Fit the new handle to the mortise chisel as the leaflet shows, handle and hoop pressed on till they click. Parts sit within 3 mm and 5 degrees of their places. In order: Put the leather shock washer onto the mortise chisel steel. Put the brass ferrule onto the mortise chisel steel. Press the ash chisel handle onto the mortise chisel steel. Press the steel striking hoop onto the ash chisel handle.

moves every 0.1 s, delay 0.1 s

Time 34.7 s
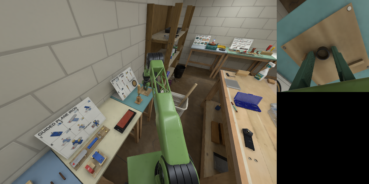C542 R528722510499600500571500429031e534576430 E491542

R500500500500500500469
hold
hold
hold
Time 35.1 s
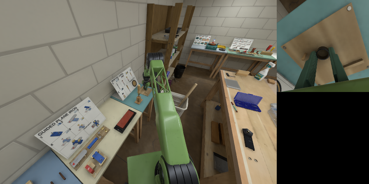C542 R528722510499600500571500429029e534576430 E491542

hold
R500493500
R500485499
R497472493
R494462487
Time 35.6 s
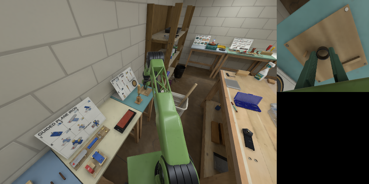C542 R528716509499600500571500429029e534571427 E491542

R491456479
R490455474
R488455472
R488454471
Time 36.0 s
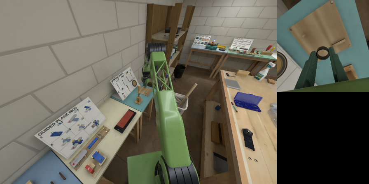C542 R523697499499600500571501429029e531552418 E491542

R487455470
R487455470
R487456470
R487457469
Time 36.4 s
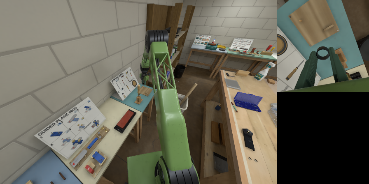C542 R518678486500600501571501429029e528533405 E491542

R485459466
R484462464
R484466461
R483471459
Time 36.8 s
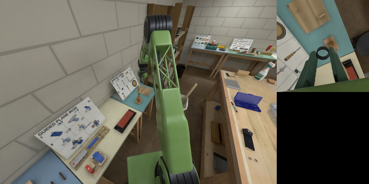C542 R512663473500600501571501429029e526520394 E491542

R482477458
R483484461
R488494473
R494501486
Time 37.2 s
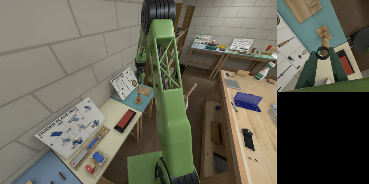C542 R505654456500600500571501430029e522507380 E491542

R498504496
hold
hold
hold
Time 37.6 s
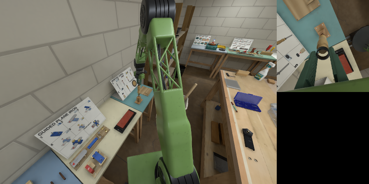C542 R504655454500600500571500429029e521506378 E491542

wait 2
R500506500
R499512500
R499516500
R500515500501500500500
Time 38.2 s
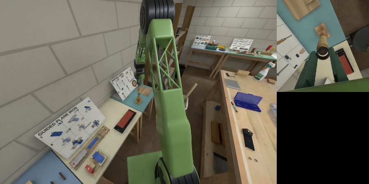C542 R504659454500600500571500429029e520508381 E491542

R500512500
R500510500
R500511500
R500510500
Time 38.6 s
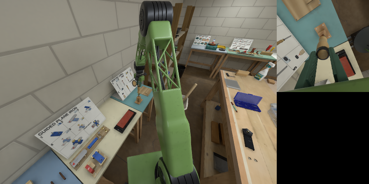C542 R504661454499600501571501429029e520509382 E491542

R500506500
R500502500
R500498500
R500495500
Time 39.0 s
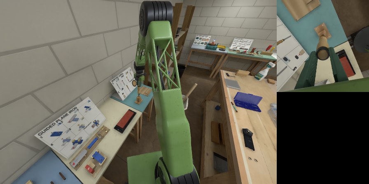C542 R504661454500600501571501429029e520509381 E491542

R500494500
hold
hold
hold
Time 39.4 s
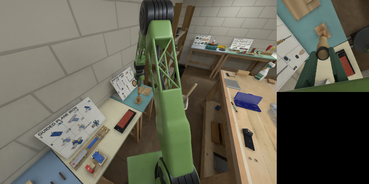C542 R504660454500600501571501429029e520508380 E491542

R500502500
R500504500500500500517
R500504500
hold
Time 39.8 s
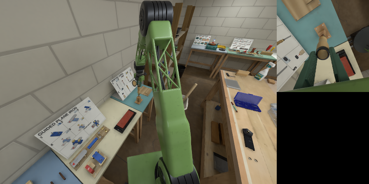C542 R504661454500600501571501429036e520509381 E491542

hold
R500499500500500500540
R500495500500500500540
R500488500500500500540
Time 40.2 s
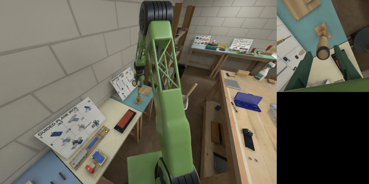C542 R504661454500600501571501429060e520509381 E491542

R500478498500500500538
R501469493
R504465482
R506467472
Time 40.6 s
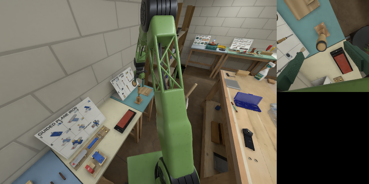C542 R505648450500600501571501429104e522501372 E491542

R507472468
R506477470
R505485478
R503491487
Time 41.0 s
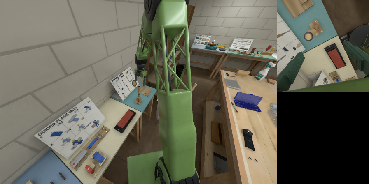C542 R507638439499600501571501429104e525492360 E491542

R501496495
hold
hold
hold
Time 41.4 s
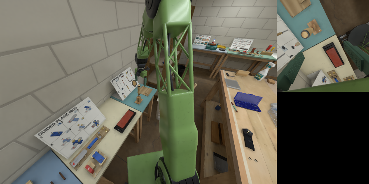C542 R508637437499600501571501429104e525491358 E491542

hold
hold
hold
hold
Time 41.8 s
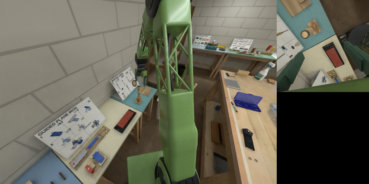C542 R508637437500600501571501429104e525491358 E491542

hold
hold
hold
hold
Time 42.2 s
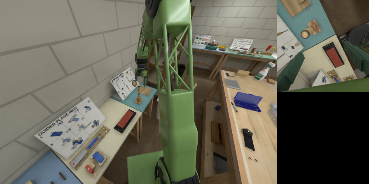C542 R508637437500600501571501429104e525491358 E491542

done
